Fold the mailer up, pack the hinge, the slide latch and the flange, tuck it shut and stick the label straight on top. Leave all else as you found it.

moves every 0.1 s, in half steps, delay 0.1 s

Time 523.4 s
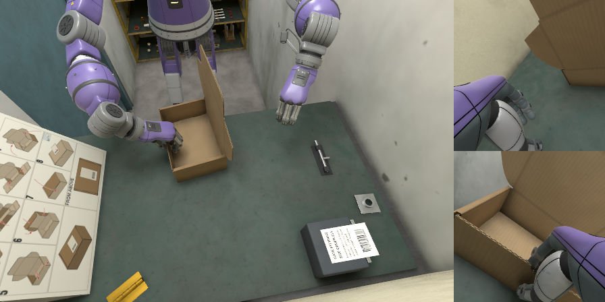C558 R451662359505600502595495530021t516526624i523560625m504564625r488564622e397600412 L539635366498600496542505591029t515475624i521431625m504430626r488430621e562603461

Ri498507500
Rt500501500
R500498500
hold
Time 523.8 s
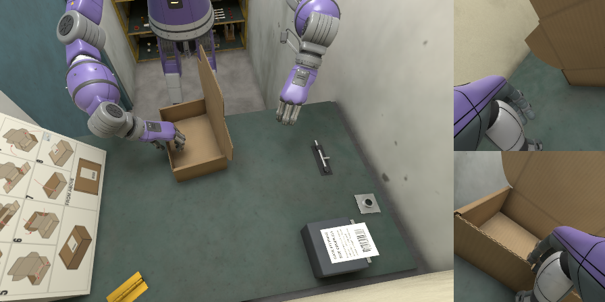C558 R451662359505600502595495530033t515523624i521570625m504570625r488571622e397600412 L539635366498600496542505591029t515475624i521431625m504430626r488430621e562603461

hold
hold
R500480500500502500500
R498438502500508500500
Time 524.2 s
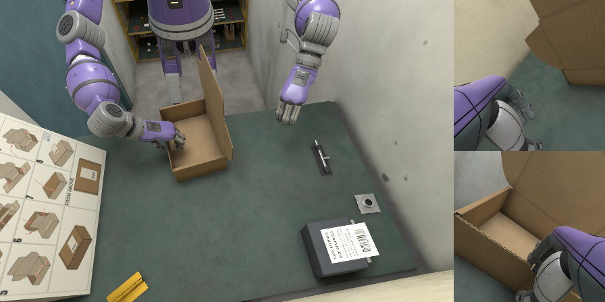C558 R451661359505600502595495530032t515523624i521570625m504570625r488571622e396600412 L539635366497600496542505591029t515475624i521431625m504430626r488430621e562603461

R498408511500518500500
R497412525500534500500e405484513
R498440539500546500500e401492524
R500466549500554498500
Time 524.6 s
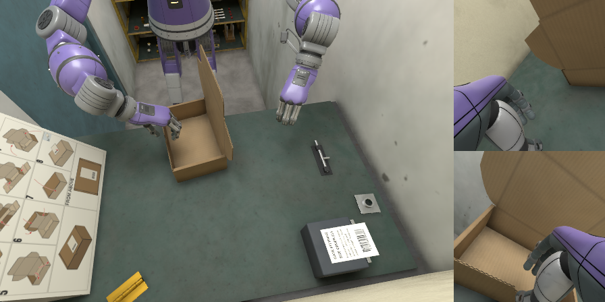C558 R451645363504600500600496509032t515523624i521570625m504571625r488571622e379597414 L539635366497600495542505591029t515475624i521431625m504430626r488430621e562603461

R503488553502556498500
R503496555502558498500
R503498555502558498500
R506498552502558498500
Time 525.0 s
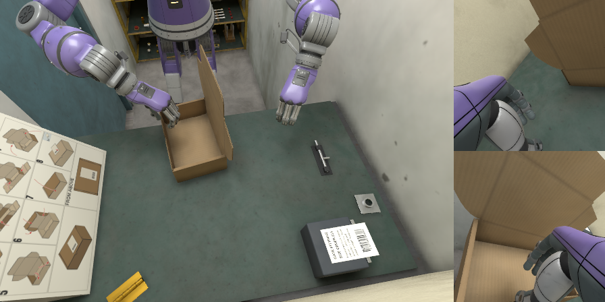C558 R451643374504600498595495469032t515523624i521570625m504571625r488571622e365598422 L539635366497600496542505591029t515475624i521431625m504430626r488430621e562603461

R508498551502558500500
R512500547502556500500
R515500544500558500500
R519502541500560500500
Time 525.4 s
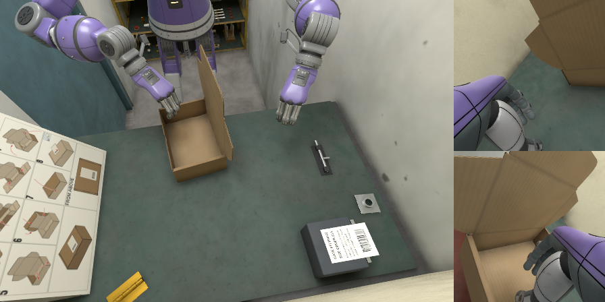C558 R453643384504600497575495434032t515523624i521570625m504571625r488571622e363602426 L539635366497600496542505591029t515475624i521431625m504430626r488430621e562603461

R521502541500560500500
R520504539500558500500
R520514537500556500500
R519532535500556500500e562548506
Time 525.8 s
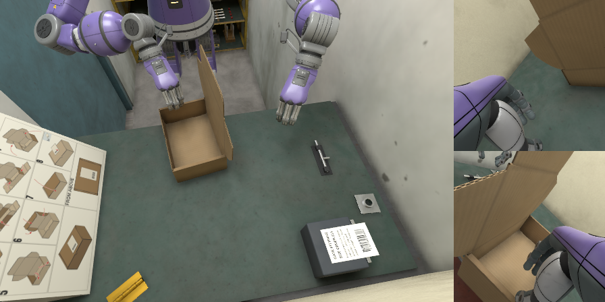C558 R457644391503600495542495410032t515523624i521570625m504571625r488571622e372612427 L539635366498600496542505591029t515475624i521431625m504430626r488430621e562603461

R516554529500546500500t500505500i500496500m500495500r500495500e552546514
R509572516500524502500e527538521
R504580507500508502500i500496500m500495500r500495500e507528525
R500568500t500503500i500495500m500495500r500495500
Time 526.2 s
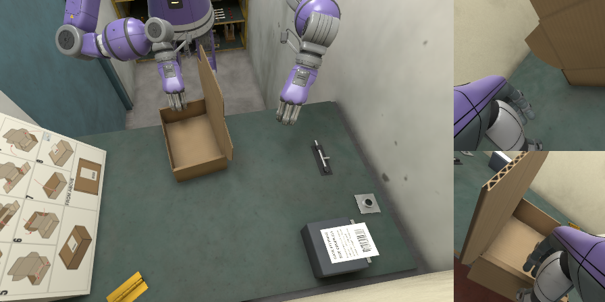C558 R460657395501600495522495403024t515527624i521566625m504566625r488566622e378620430 L539635366498600496542505591029t515475624i521431625m504430626r488430621e562603461

R500546500t500503500m500495500r500495500
Rt500503500i500495500m500495500r500495500
Rt500503500i500495500m500495500r500499500
R500500500t500504500i500495500m500495500r500501500
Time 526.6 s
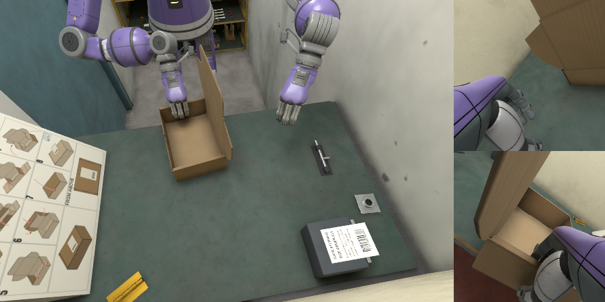C558 R460663395501600495522495403015t516531624i521561625m504560625r488561622e378621432 L539635366498600496542505591029t515475624i521431625m504430626r488430621e562603461

Ri500495500m500495500
Rt499504500i500495500m500501500
Rt499504500i500495500
Rt500499500
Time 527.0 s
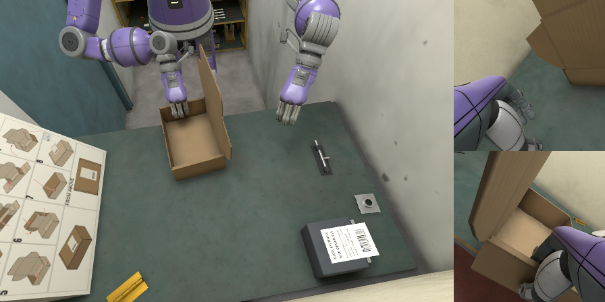C558 R460663395501600495522495403009t515534625i521556626m504559626r488563622e378621432 L539635366498600496542505591029t515475624i521431625m504430626r488430621e562603461

Rt501507498i499496498m500496499r500499499
Rt502515495i499491496m500493498r500498499
Rt502522492i499489495m500491497r500497499
R493498497500490500500t502520492i499489495r500498500
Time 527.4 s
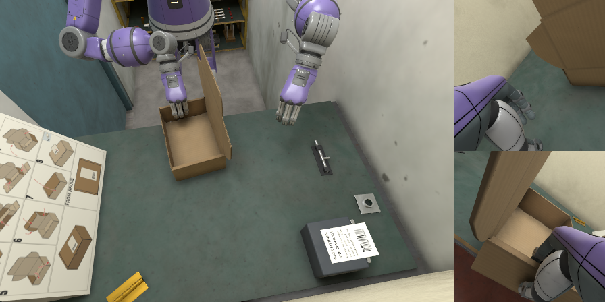C558 R460663395501600495522495403005t515535624i521555625m504556625r488561621e378621432 L539635366497600496542505591029t515475624i521431625m504430626r488430621e562603461

R480496490500470500500i499488495
R467496480500454500500r500499500
R462498475500448500500i499487495
R464500473500446500500r500499500e435440491
